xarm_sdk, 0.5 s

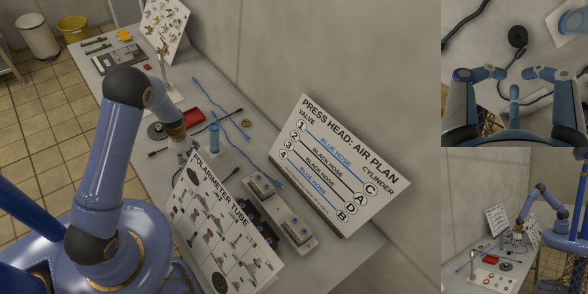R 397 286 63, 10 4 -99, 44 -90 1, 28, tips 0 -22 132, 19 11 133, -19 11 133. Base. Camera 202 -321 982, 30 51 -81, 86 -50 0
arm.set_servo_cartesian([397.2, 286.2, 62.6, 179.4, -6.0, 25.9])
arm.set_gripper_position(167)
arm.move_thumb(0.0, -22.2, 132.2)
arm.move_index(18.8, 10.8, 132.7)
arm.move_middle(-19.0, 10.9, 132.9)
base.move(0.0, 0.0, 0.0)

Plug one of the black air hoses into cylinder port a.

arm.set_servo_cartesian([395.1, 282.2, 28.0, 179.3, -5.8, 23.8])
arm.set_gripper_position(166)
arm.move_thumb(0.0, -22.3, 132.2)
arm.move_index(19.4, 11.0, 132.8)
arm.move_middle(-19.0, 10.9, 132.8)
base.move(0.0, 0.1, 0.0)
